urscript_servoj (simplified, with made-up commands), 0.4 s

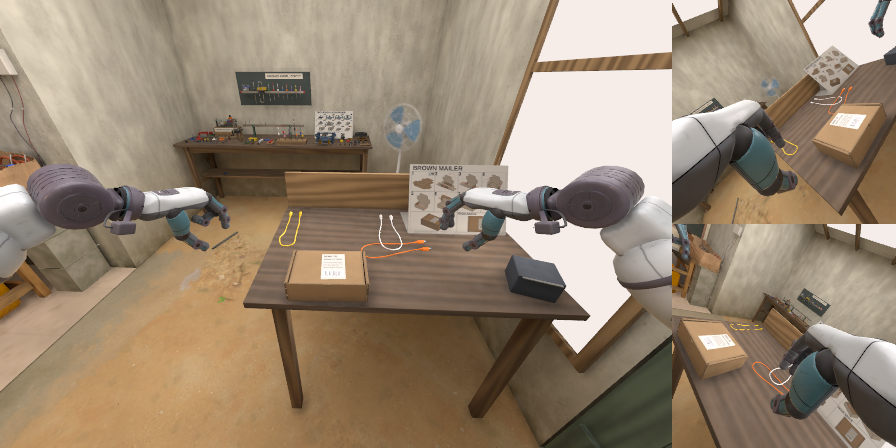R joints 61 61 -18 117 69 -61 7, 721 -302 1083, 29 17 -94, 81 47 34, 49, tips 21 23 154, 30 93 155, 6 93 155. L joints 87 75 -53 118 75 -44 13, 719 300 1085, 30 -17 -94, -81 48 -34, 30, tips 21 -23 153, 22 -93 155, 9 -54 93. Torso joints 437. Base. Head 0 31. Camera 225 -1 1414, 85 0 -52, 0 -100 0
right: servoj([1.0730, 1.0645, -0.3158, 2.0504, 1.2093, -1.0618, 0.1294])
right: rq_move(149)
right: set_thumb([0.021, 0.023, 0.154])
right: set_index([0.030, 0.093, 0.155])
right: set_middle([0.006, 0.093, 0.155])
left: servoj([1.5108, 1.3030, -0.9208, 2.0528, 1.3078, -0.7689, 0.2346])
left: rq_move(190)
left: set_thumb([0.021, -0.023, 0.153])
left: set_index([0.022, -0.093, 0.155])
left: set_middle([0.009, -0.054, 0.093])
set_torso([0.437])
set_base([0.000, 0.000, 0.0000])
set_head([-0.0001, 0.5496])

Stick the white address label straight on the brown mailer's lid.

right: servoj([1.0719, 1.0686, -0.3134, 2.0488, 1.2154, -1.0617, 0.1237])
right: rq_move(148)
right: set_index([0.030, 0.094, 0.155])
right: set_middle([0.006, 0.094, 0.154])
left: servoj([1.5120, 1.3026, -0.9206, 2.0550, 1.3043, -0.7723, 0.2382])
left: rq_move(189)
left: set_middle([0.009, -0.054, 0.092])
set_base([0.000, 0.000, 0.0005])
